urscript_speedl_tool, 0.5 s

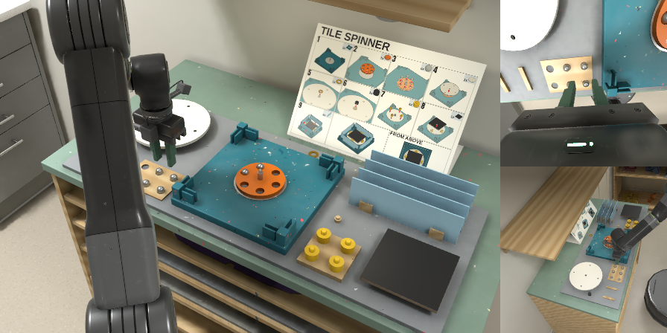R -208 793 966, 0 100 0, 85 0 -53, 31. Base. Camera 888, -1 65 76, 100 1 0

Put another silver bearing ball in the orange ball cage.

speedl(in_tool([-0.057, -0.071, 0.080, 0.00, 0.00, 0.00]), a=5)
rq_move(184)
set_base([0.000, 0.000, 0.000])
